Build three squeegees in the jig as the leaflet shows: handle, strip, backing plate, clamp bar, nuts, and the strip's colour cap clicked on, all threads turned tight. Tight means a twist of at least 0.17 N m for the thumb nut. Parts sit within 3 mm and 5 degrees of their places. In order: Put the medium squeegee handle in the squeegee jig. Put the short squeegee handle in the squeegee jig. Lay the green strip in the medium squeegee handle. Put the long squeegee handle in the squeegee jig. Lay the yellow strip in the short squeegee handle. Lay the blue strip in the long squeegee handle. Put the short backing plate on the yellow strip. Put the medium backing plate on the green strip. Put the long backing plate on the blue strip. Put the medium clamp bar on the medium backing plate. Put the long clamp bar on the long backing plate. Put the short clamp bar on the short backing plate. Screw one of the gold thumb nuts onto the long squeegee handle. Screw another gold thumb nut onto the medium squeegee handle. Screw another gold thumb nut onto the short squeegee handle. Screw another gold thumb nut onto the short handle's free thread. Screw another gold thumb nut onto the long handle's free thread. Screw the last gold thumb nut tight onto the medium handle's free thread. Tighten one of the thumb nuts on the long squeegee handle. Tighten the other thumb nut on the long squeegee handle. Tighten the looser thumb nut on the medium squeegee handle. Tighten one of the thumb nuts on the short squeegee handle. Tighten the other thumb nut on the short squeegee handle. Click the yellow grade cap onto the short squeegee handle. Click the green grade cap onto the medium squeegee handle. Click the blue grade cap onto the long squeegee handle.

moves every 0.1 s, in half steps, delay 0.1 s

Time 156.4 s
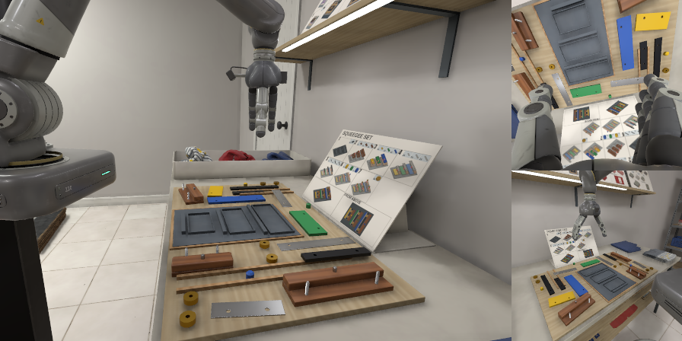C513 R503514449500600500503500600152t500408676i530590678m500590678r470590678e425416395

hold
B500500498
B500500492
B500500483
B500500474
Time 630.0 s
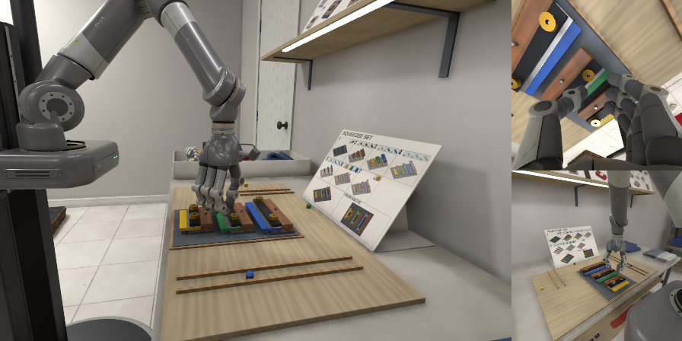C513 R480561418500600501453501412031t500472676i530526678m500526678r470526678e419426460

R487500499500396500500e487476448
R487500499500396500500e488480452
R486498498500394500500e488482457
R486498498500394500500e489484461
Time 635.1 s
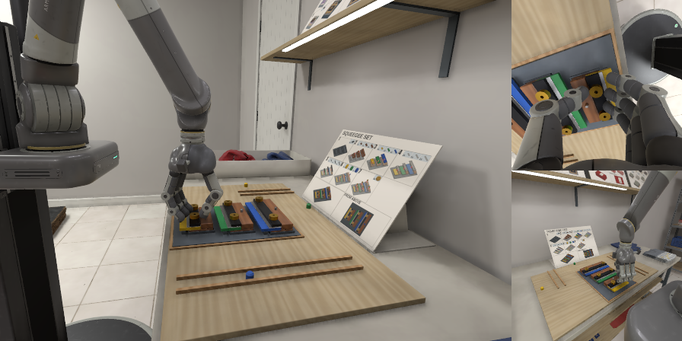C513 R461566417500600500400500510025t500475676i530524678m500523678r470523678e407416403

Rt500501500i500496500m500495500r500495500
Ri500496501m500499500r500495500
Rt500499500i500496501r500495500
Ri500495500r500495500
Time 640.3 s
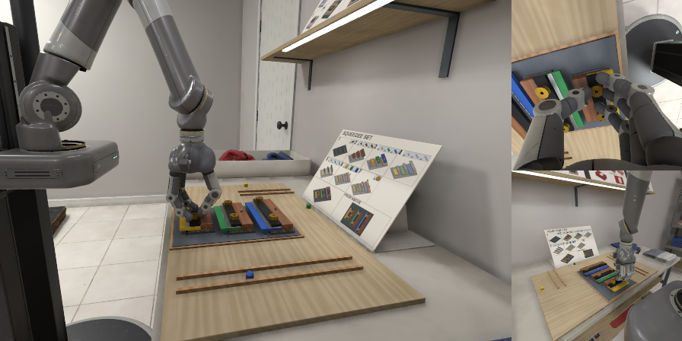C513 R461566417501600500400501502018t500479676i530507677m500520679r470507677e410416443

Rt500499500m500501500r500500499
Rt500498500i500502500m500502500r500502500
Rt500497500i500503500m500503500r500504500
Rt500496500i500505500m500504500r500505500
Rt500493500i500514501m500505500r500514501
R500500500t500493500i500513501m500501500r500514502
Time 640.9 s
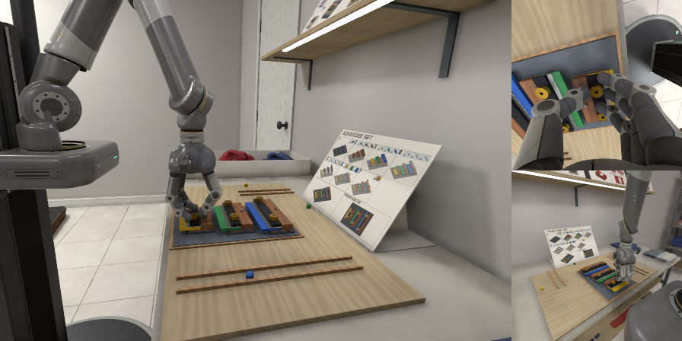C513 R461566417501600500400501502024t500476676i530510677m500523679r470509676e410417443

Rt500497500i500510501
Rt500502500m500498499
Ri500502500
hold
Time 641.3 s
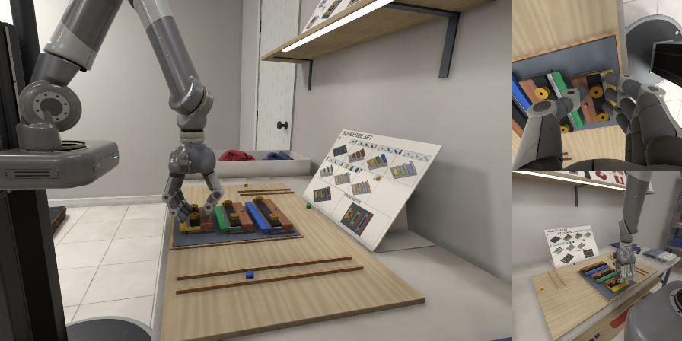C513 R461566417501600500400501502030t500471676i530523678m500525679r470523678e410417443

Ri500501500r500501500
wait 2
Rt500504500i500496500m500496500r500495500
hold
Rt500504500i500496500m500496500r500495500
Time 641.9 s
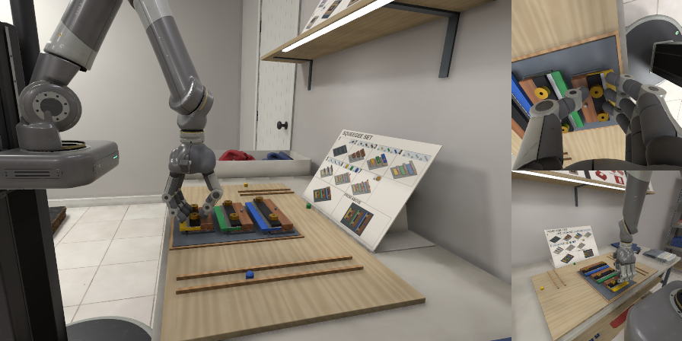C513 R461566417501600500400501502024t500475676i530522678m500522678r470522678e410417443

Rt500504500i500496500m500501500r500495500
Rt500499500i500496500m500501500r500495500
Ri500496500r500495500
Ri500496500r500495500
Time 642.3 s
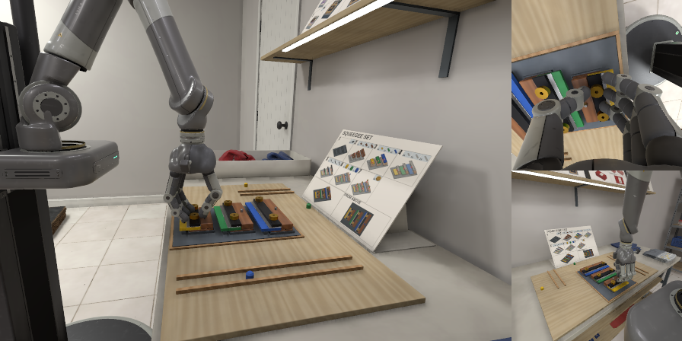C513 R462566417501600500400501502022t500476676i530517678m500522678r470516678e410417443

Ri500496500r500495500
Ri500496500r500495500
Ri500495500r500495500
Rr500496500
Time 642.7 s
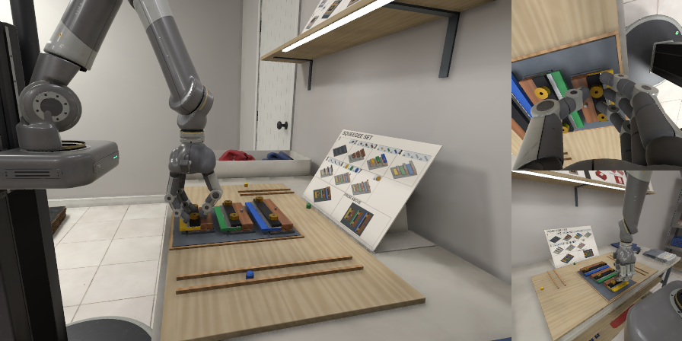C513 R461566417501600500400501502023t500475676i530513678m500522678r470510678e410417443

Ri500495500
Rt500505498i500498499m500497499r500497498
Rt500518494i500492497m500490497r500491496
Rt500501500i500498500m500495500r500500501
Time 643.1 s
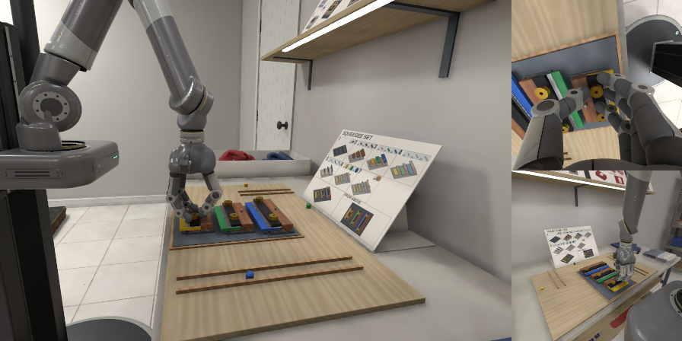C513 R461566417501600500400501502021t500477675i530508677m500521678r470506677e410417443

Rt500505499i500498500m500496499r500499500
Rt500516493i500494497m500489496r500494497
Rt500528486i500487493m500483493r500487493
Rt500528486m500483493r500488494
